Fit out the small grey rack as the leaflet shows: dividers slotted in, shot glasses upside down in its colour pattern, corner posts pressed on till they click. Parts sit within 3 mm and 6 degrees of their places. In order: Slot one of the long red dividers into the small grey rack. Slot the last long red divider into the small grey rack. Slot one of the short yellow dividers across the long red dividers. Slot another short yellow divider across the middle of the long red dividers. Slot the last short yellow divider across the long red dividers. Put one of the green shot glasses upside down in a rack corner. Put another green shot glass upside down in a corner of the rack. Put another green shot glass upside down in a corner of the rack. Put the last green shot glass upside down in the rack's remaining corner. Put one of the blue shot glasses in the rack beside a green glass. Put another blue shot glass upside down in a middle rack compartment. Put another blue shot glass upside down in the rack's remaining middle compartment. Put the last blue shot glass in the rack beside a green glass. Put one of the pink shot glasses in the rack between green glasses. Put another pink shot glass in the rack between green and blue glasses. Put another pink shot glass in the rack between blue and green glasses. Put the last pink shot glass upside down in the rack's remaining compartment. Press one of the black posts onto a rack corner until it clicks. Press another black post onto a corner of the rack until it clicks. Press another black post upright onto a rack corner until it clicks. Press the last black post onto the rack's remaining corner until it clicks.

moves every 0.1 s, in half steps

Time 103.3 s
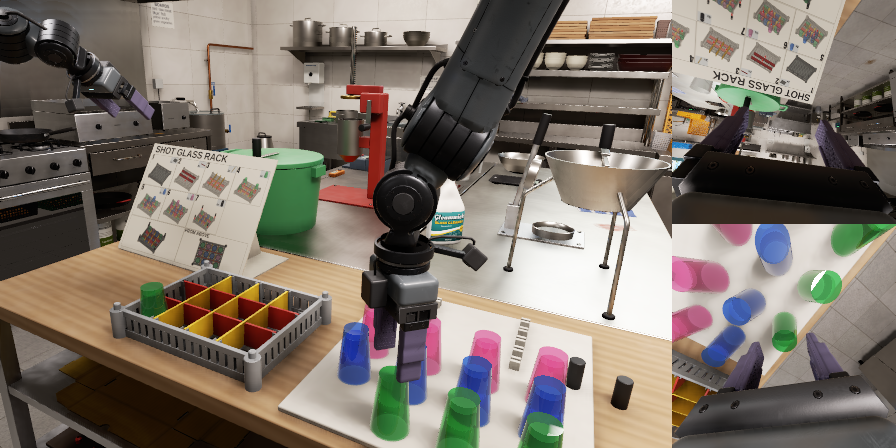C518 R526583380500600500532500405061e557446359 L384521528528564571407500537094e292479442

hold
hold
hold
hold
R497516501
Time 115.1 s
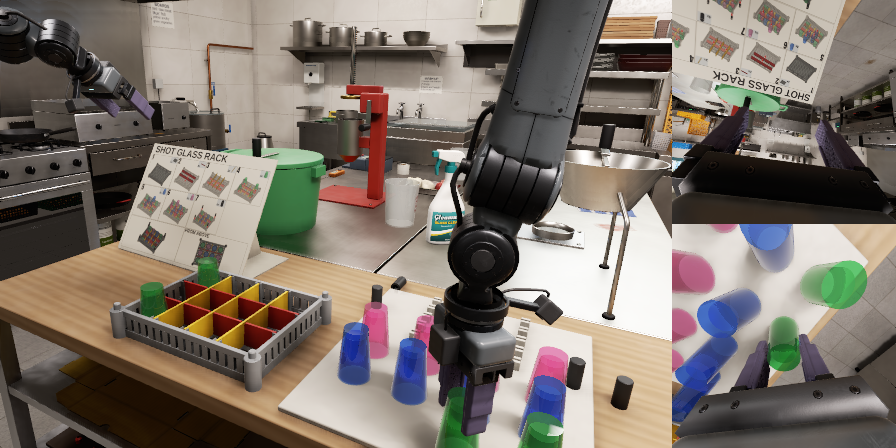C518 R545595370500600500532500405042e557450362 L384521528528564571407500537094e292479442

R500496500
R500474500
R499448502
R495420504
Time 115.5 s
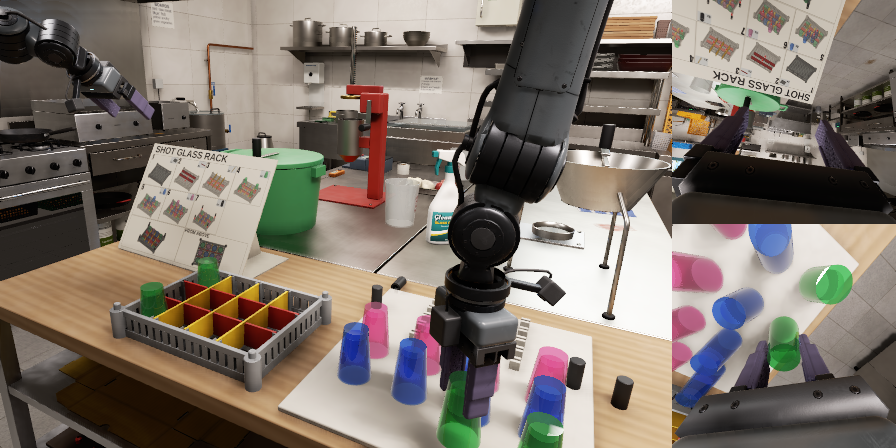C518 R545587370500600500532500405042e557445358 L384521528528564571407500537094e292479442

R482408510
R456422526
R428448544
R412474554
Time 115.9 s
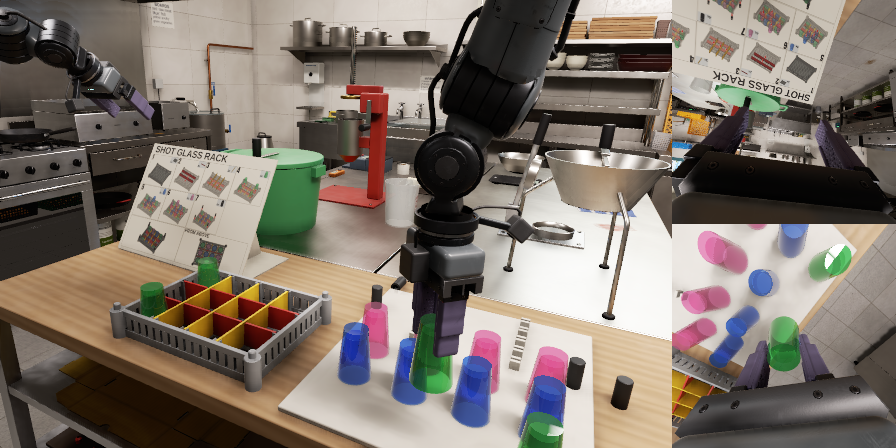C518 R534572377501600500532500405042e554434349 L384521528528564571407500537094e292479442

R408492557
R405498557
R405500557
R405500557
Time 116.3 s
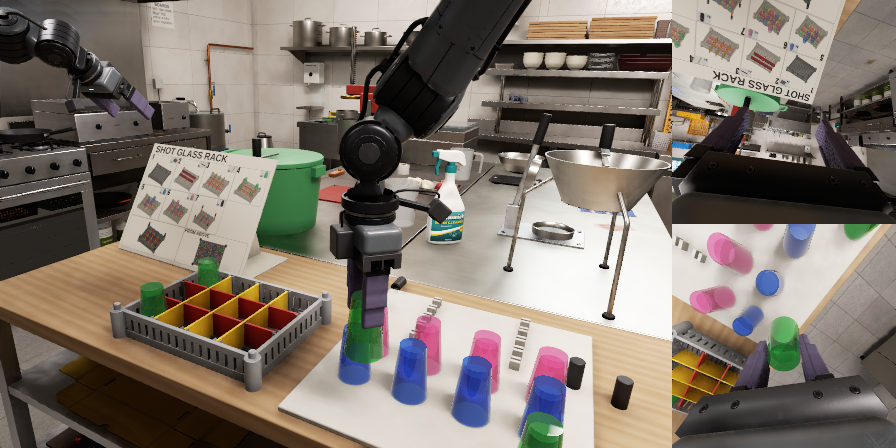C518 R513572390500600500532500405042e557443357 L384521528528564571407500537094e292479442

R405500557
R406500556
R406500556
R405498557499500502500e483584609
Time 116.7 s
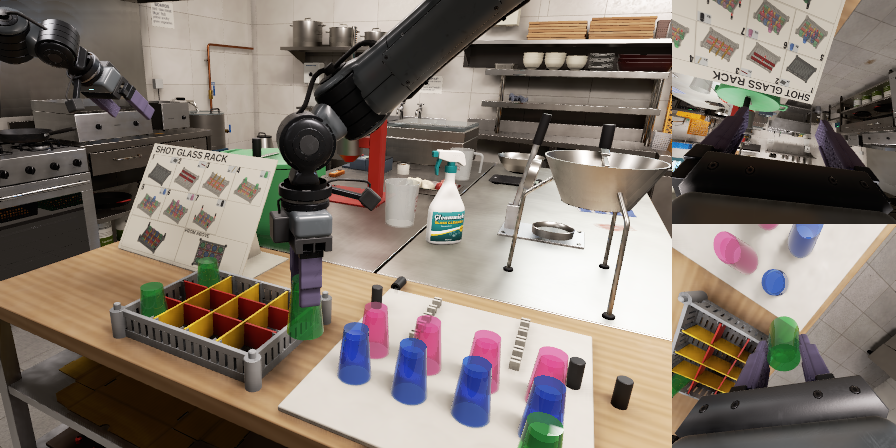C518 R493572402500600500532500405042e558460375 L384521528528564571407500537094e292479442

R407498558e470586622
R413500555e455584619
R420500548e446574608
R441500535e453552579
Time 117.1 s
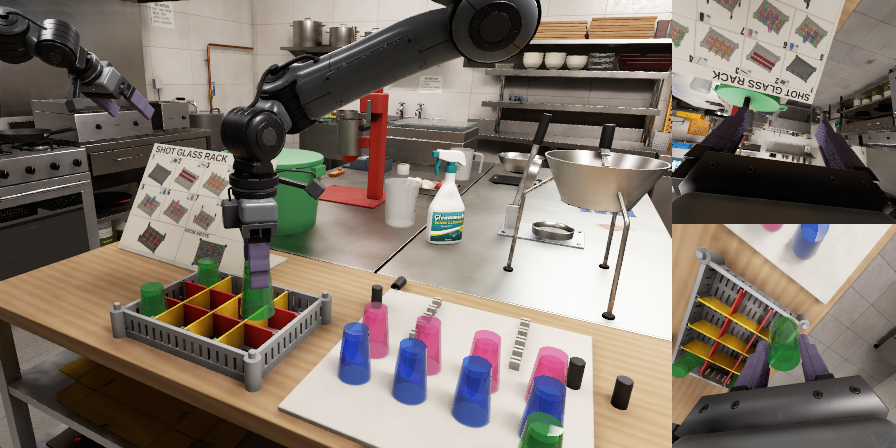C518 R474571413499600500532500405042e549477400 L384521528528564571407500537094e292479442

R464500522e467532550
R483500508
hold
hold
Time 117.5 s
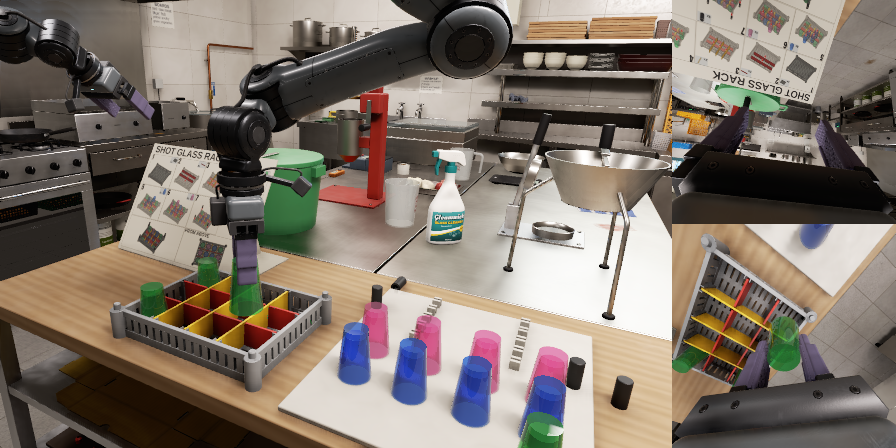C518 R471572415500600500532500405042e544482407 L384521528528564571407500537094e292479442

R500500500
hold
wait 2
R500520500501500498500
R500546500
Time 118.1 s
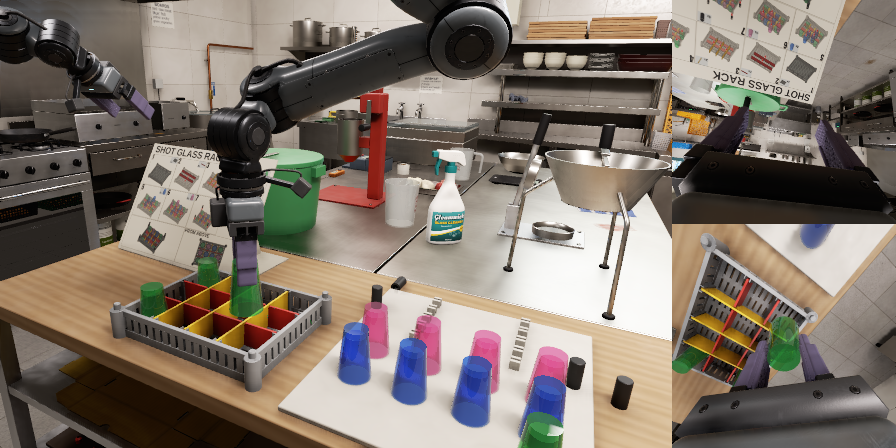C518 R471573416500600500531500405042e544483406 L384521528528564571407500537094e292479442

R498566499503500499500
R500576500
R500572500e488514500
R499560502
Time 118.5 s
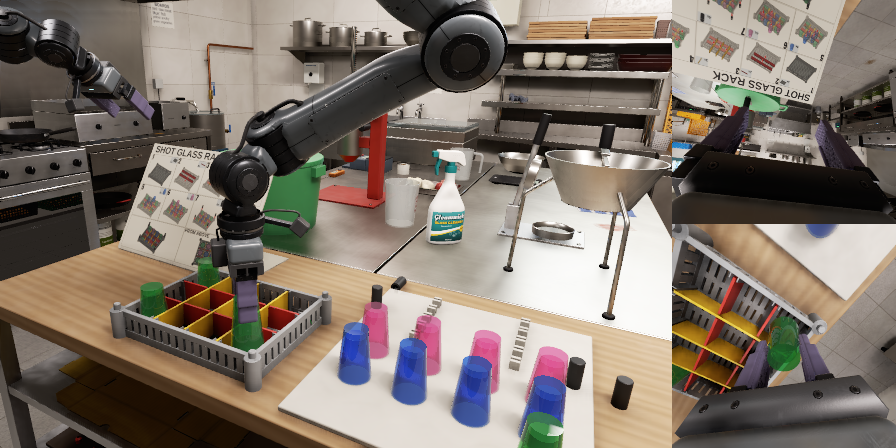C518 R471589415501600501531500405042e541486404 L384521528528564571407500537094e292479442

R501540503
R501526498500500500516
R502512501
hold
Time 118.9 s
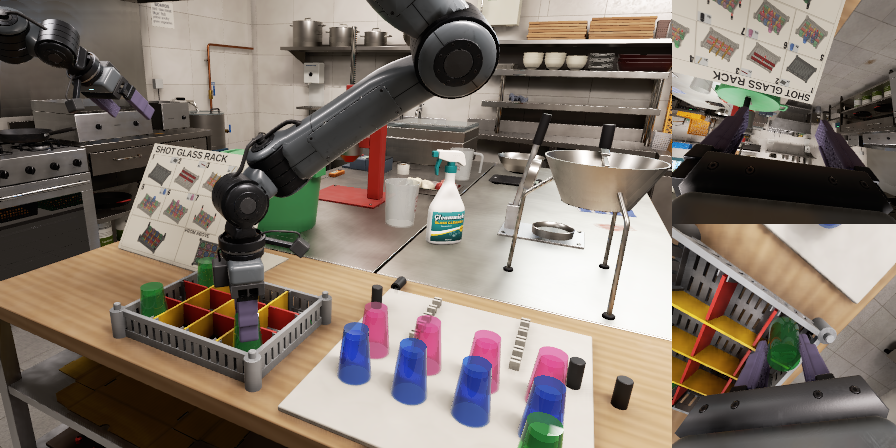C518 R471596416501600501531501405042e540488405 L384521528528564571407500537094e292479442

hold
hold
hold
R498496499
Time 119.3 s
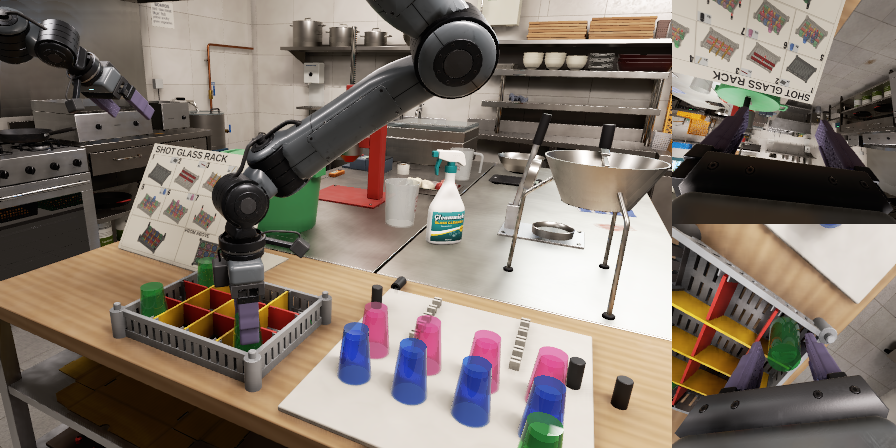C518 R471596416501600501531501405058e540488405 L384521528528564571407500537094e292479442

R501478498
R508458496
R530448484500500500503
R554448469
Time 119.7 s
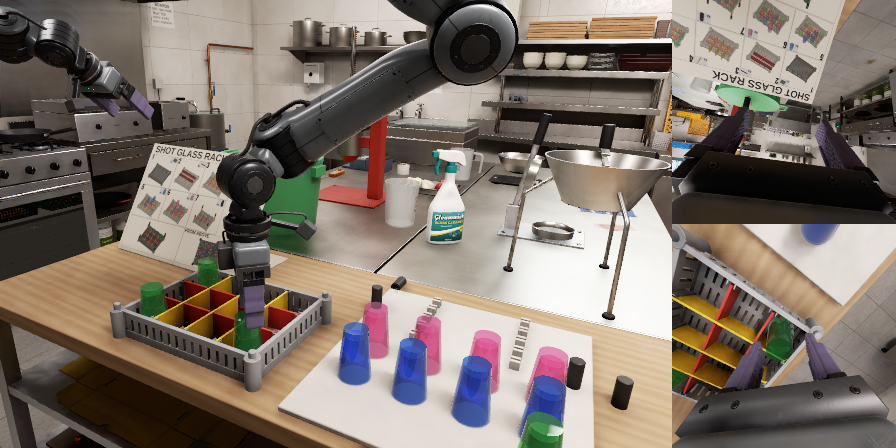C518 R475586413500600501532501405058e544484402 L384521528528564571407500537094e292479442

R575468456
R585490451
R587500447
R589500448e531432424
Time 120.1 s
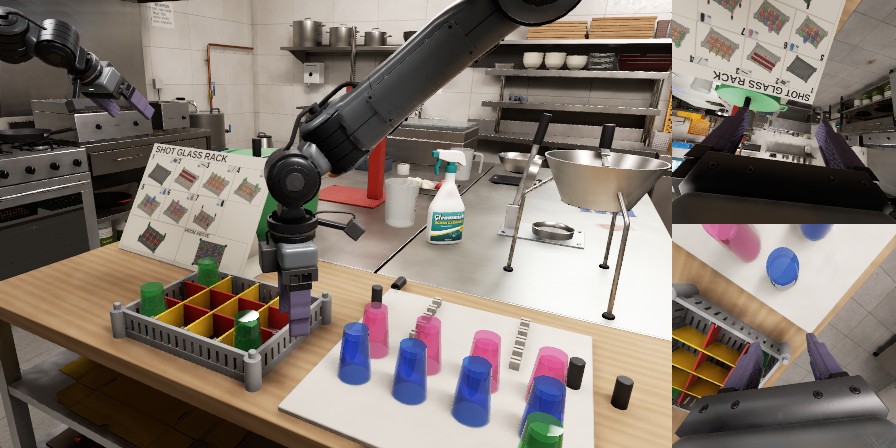C518 R493584402501600501532500405061e555469386 L384521528529564571407500537094e292479442

R588500450
R588500450
R587500447
R589500448
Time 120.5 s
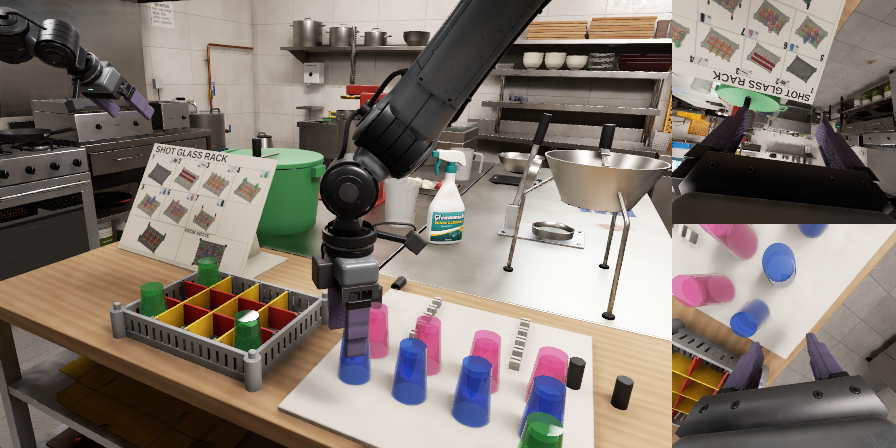C518 R513584391500600501532501405061e558456370 L384521528529564571407500537094e292479442

R588500450
R588500450
R588500450
R589500448
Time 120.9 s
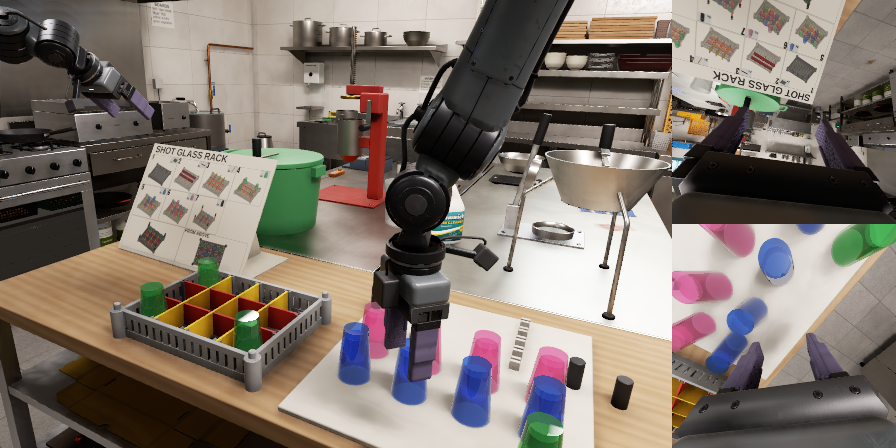C518 R532584380501600501532501405061e557446359 L384521528528564571407500537094e292479442

R589500448
R588500450
R588500450
R588500450
